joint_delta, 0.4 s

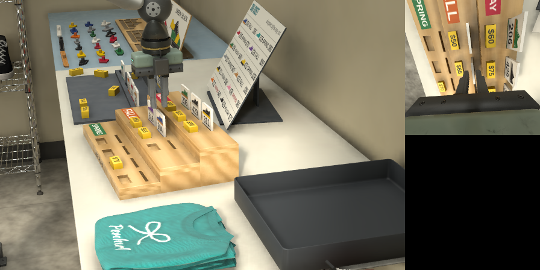R joints 41 60 27 64 -26 63 -109, 633 -306 130, 0 1 -100, 100 9 0, 15. Torso joints 578. Base. Camera 403 -1795 612, 20 91 -35, 97 -23 -2

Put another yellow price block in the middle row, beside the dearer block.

R473422504638507444656527 B500500500
